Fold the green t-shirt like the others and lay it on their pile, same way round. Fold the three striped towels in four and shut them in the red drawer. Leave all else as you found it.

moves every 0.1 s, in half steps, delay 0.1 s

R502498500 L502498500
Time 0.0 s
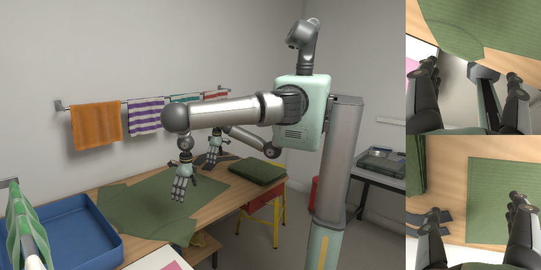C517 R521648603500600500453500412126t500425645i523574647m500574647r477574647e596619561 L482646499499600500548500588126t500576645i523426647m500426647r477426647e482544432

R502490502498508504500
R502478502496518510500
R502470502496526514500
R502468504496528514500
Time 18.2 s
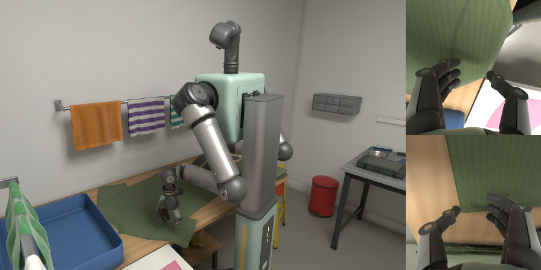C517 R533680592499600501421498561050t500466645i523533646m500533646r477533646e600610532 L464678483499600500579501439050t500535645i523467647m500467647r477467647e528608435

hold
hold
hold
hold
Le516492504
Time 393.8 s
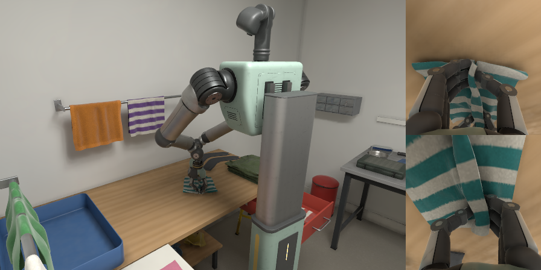C517 R489688610496600497400496495002t500494639i523512644m500514644r477513643e554580579 L494688575504600502400504496008t500512642i523486645m500486645r477487645e459586513

Rt500501501i500498500m500496500r500499501 Lt500508504i500497502r500496502
Rt500499502i500500501m500497500r500501501 Lt500509503
Rt500497503i500501502m500498501r500502502 Lt500509503i500498501m500498501
Rt500496503m500499501 Lt500509503
Rt500496503i500501501r500503502 Lt500509503m500499501
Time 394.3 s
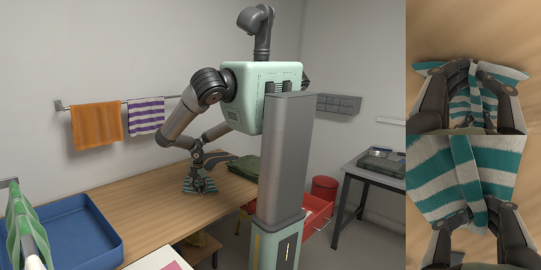C517 R489688610496600497400496495003t500493642i523511646m500514645r477511645e554580579 L495688575503600502400503496014t500515644i523484647m500484647r477484647e459586513

Rr500502502 Lt500509503
Rt500497502 Lt500509503
Lt500509503r500499500
Rt500499501m500499500 Lt500502502i500503500m500503500r500503500
Rt500501500i500499500m500498500r500501501 L498506496t500497499i500504499m500504499r500504499
R506502498t500505498i500497499m500496499r500499500 L498504496t500487495i500509497m500509497r500509497
Rt500513493i500492497m500491497r500494498 Lt500477489i500514495m500514495r500514495
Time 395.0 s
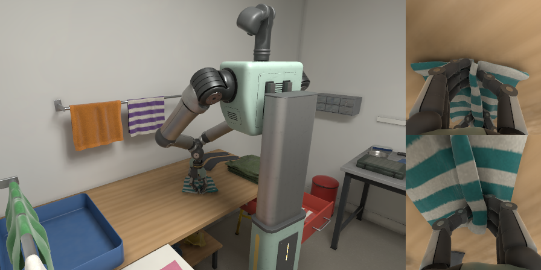C517 R489688610496600497400496495004t500491643i523511646m500513646r477511645e554580579 L494688575503600502400503496011t500515644i523486647m500486647r477486647e459586513

Rt500522487i500487495m500486495r500489496 Lt500475486i500514494m500515494r500514494
Rt500521487i500488495m500486495r500489496 Lt500480488i500511495r500511495
Lt500480489i500508497m500515495r500508497
Rt500521488i500490496m500485495 Lm500515494
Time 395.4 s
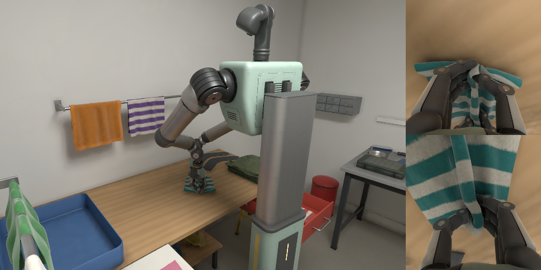C517 R489688610496600497400496495001t500494642i523507644m500513646r477505643e554580580 L494688575503600502400504496000t500506641i523498642m500488646r477496643e459586513

hold
Lm500517494r500507497
Rt500521487m500484494r500494497 Lt500481489
Li500504498
hold
Lr500508497
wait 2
R506496498 L504498496i500505498
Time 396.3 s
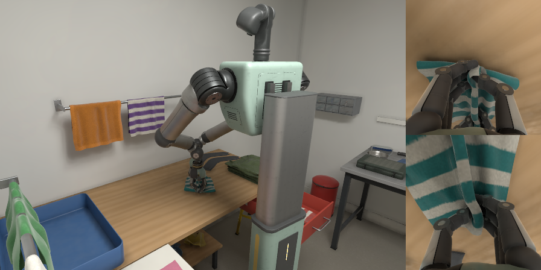C517 R489688610496600497400496495001t500494642i523506645m500513646r477504643e554580580 L494688575503600502400504496000t500505641i523500642m500487646r477497644e459586513

R506490498 L504494496
R506484498i500490496 L502488498t500481488m500518493
R504478498 L502482498e492490508
R504472498 L502474498t500481489m500519493
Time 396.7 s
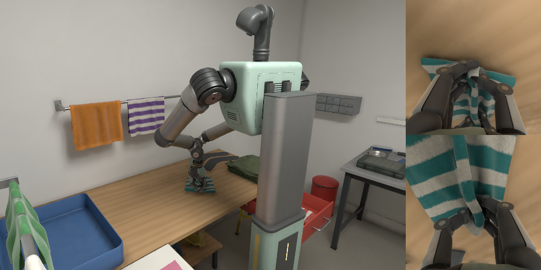C517 R489686609497600497400496495000t500496642i523505644m500514647r477502642e557582580 L494686575503600502400504496000t500504641i523502642m500486647r477498643e458586513

R504466500m500482493 L502468498m500520492
R502458500 L502462498r500507497
R502452498r500497499 L502456498i500502499r500508496
R502448498 L502452498m500522491
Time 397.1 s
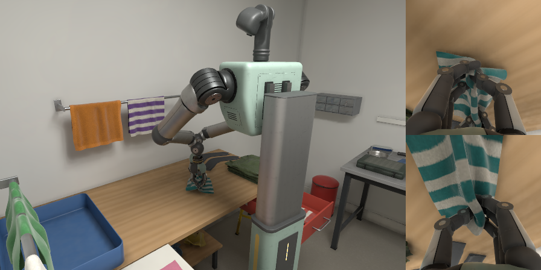C517 R489679609496600497400496495000t500496641i523505644m500514647r477501642e561584582 L494679575503600502400503496000t500502640i523504641m500485648r477497644e455584514

R502444500r500497499 L502448498e484474512
R502444502t500519488e500498502 L500444500i500501500e476458522
R502442500 L500444500e474450526
R502446498 L502448498e478454524
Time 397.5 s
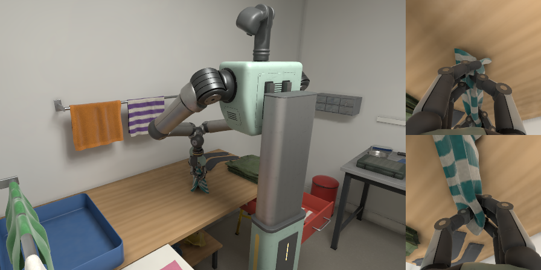C517 R489668609496600497400496495000t500497641i523505644m500515647r477500642e563585582 L494667575503600503400503496000t500502640i523505640m500485648r477498643e451578516

R502448500i500490495 L504452498e482456522
R502454500 L502460496e484458520
R500462498t500519488 L502466498e486462518
R500478498 L502480498e494478512
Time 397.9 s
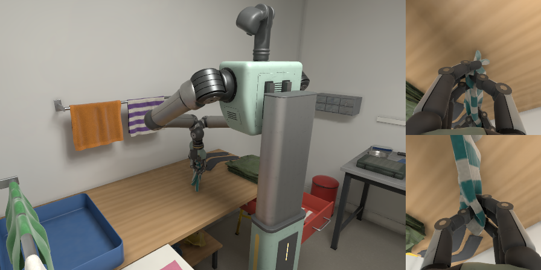C517 R489658609496600497400496495000t500497641i523505644m500515647r477500642e562584582 L494658575503600502400503496000t500501640i523505640m500485648r477498643e446568520

R502490500
Rm500481492
hold
hold
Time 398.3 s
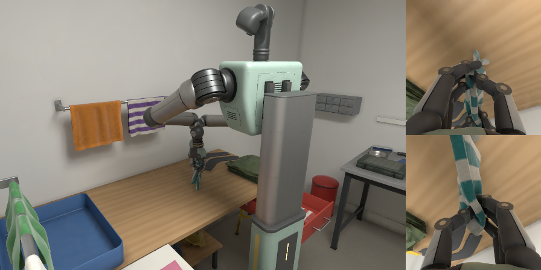C517 R489656609497600497400497495000t500497641i523505644m500515647r477500642e561584582 L495656575503600502400503496000t500501640i523505640m500485648r477498643e445565521

hold
hold
hold
hold
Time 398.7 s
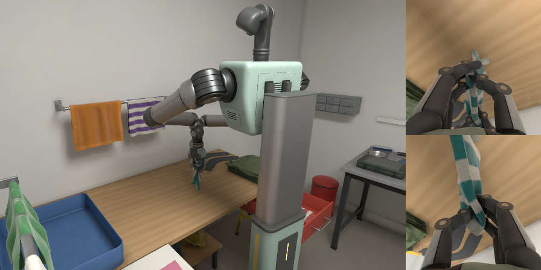C517 R489656609497600497400497495000t500497641i523505644m500515647r477500642e561584582 L495656575503600502400503496000t500501640i523505640m500485648r477498643e445565521

hold
hold
hold
hold
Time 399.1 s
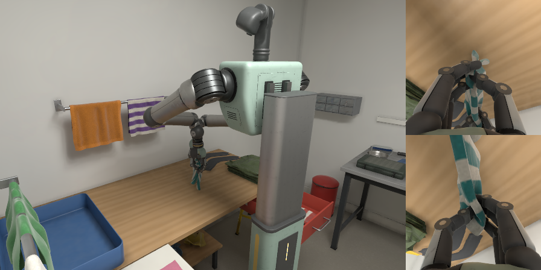C517 R489656609497600497400497495000t500497641i523505644m500515647r477500642e561584582 L495656575503600502400503496000t500501640i523505640m500485648r477498643e445565521

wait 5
Re496490512
R502496500e496478526
Re498470534
Re498468534
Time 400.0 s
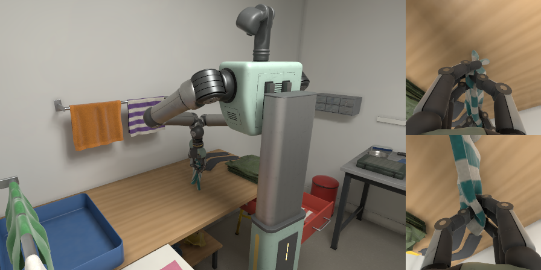C517 R489656609497600497400496495000t500497641i523505644m500515647r477500642e561582584 L495656575503600502400503496000t500501640i523505640m500485648r477498643e445565521

Re496468530
R502496500e496468528
Re496466528
Re496466526
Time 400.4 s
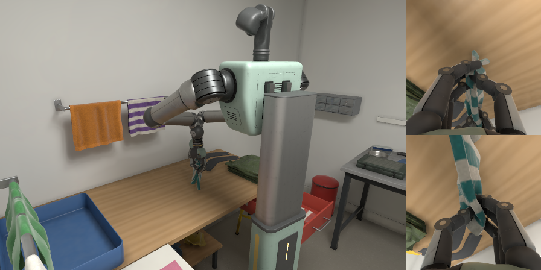C517 R489656609497600497400497495000t500497641i523505644m500515647r477500642e561576590 L495656575503600502400503496000t500501640i523505640m500485648r477498643e445565521

Re494466522
Re494458528
Re492460522
R502498500500500502500e490454526
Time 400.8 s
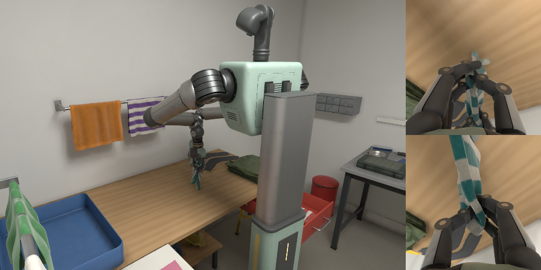C517 R489656609497600497400497495000t500497641i523505644m500515647r477500642e561571595 L495656575503600502400503496000t500501640i523505640m500485648r477498643e445565521

Re492458522
Re488464514
R502496500e486462512
Re484462510
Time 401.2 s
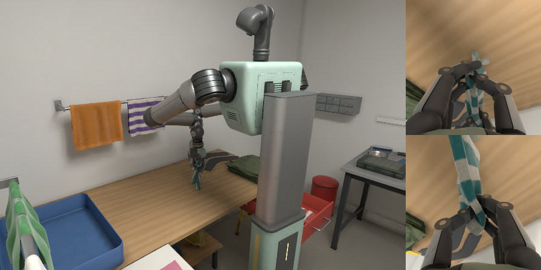C517 R489656609497600497400496495000t500497641i523505644m500515647r477500642e560563600 L495656575503600502400504496000t500501640i523505640m500485648r477498643e445565521

R502496502e484462508
Re482460506
Re482460504
R502496500e482460502
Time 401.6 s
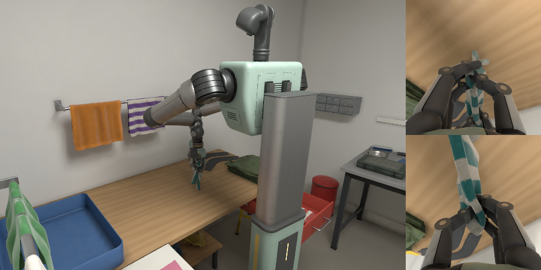C517 R489656609497600497400497495000t500497641i523505644m500515647r477500642e558555602 L495656575503600502400504496000t500501640i523505640m500485648r477498643e445565521

Re480460500
Re482462498
R510492504500504500500 L502492498500504500500
R516488504500508500500 L502486498500510500500e496480510
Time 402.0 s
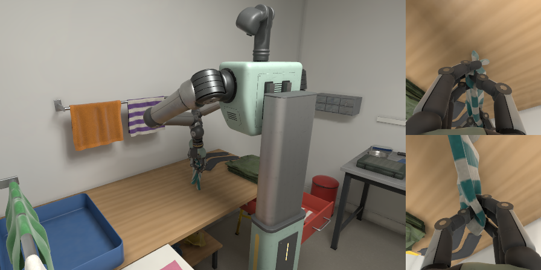C517 R489656609497600497400497495000t500497641i523505644m500515647r477500642e555546603 L495656575503600502400503496000t500501640i523505640m500485648r477498643e445565521

R522484506500514500500 L502484500500514500500e494472514
R528482508500516500500 L502482500500516502500e496472514
R530482506500520500500 L502480502500518502500e496470516
R530480506500522500500 L502480502500522500500e494462518
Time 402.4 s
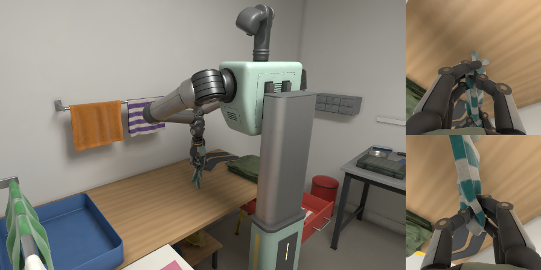C517 R493653610497600497400497504000t500497641i523505644m500515647r477500642e559544607 L494653575503600502400503505000t500501640i523505640m500485648r477498643e444560523

R532478506498522500500e528486522 L502478502500524500500e494456520
R534474506498524500500 L500476504500524500500e498456522
R538474506500526498500 L500476506500524500500e500464518
R540476503500528498500 L502476506500526500500e500474512
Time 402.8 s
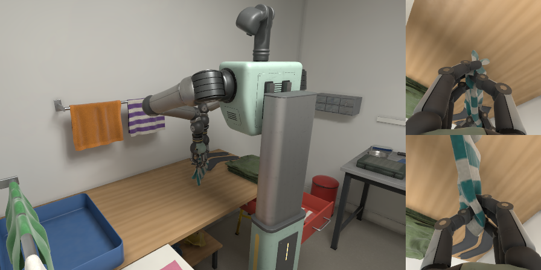C517 R499649611496600497402497521000t500497641i523505644m500515647r477500642e567541612 L494649577503600502403503522000t500501640i523505640m500485648r477498643e443552528

R538476502500528500500 L502474508502528500500t500483490e502478512
R540474501500528500500 L502476510502528500500e504472516
R542474499500530498500r500498499 L502476512500528500500e506460522
R540476497498532498500e532488514 L500476512500530502500t500483489i500501500m500523491r500508496e508460522
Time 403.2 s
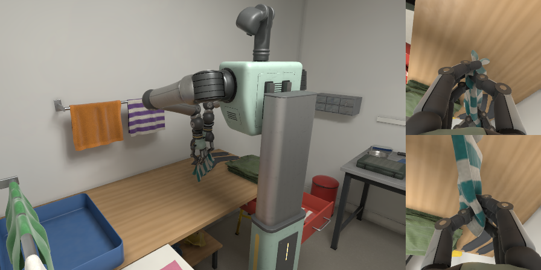C517 R507644611496600498409497541000t500497641i523505644m500515647r477500641e576539616 L495644579504600502409503542000t500501640i523505640m500485648r477498643e443545530

R540480497498532498500e530488512 L500478514502532502500
R540480497500530500500e532494512 L502480514502530500500
R538482494500528500500e532498510 L504482514500528500500
R536482494500528498500e530498508 L504482516500526500500r500509496
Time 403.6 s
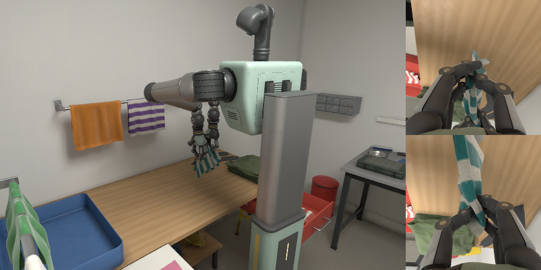C517 R515639611496600498421498561000t500498641i523505644m500515647r477499641e584537619 L495639582503600502421502562000t500501640i523506640m500485648r477498643e445539534

R536484494498528498500e530498508 L504484518502528500500m500524490
R534488492498528500500m500480492e530498508 L504488516502528500500
R532488492500526500500e528498506 L504488518500526502500
R530490492500524498500 L506490516500524502500
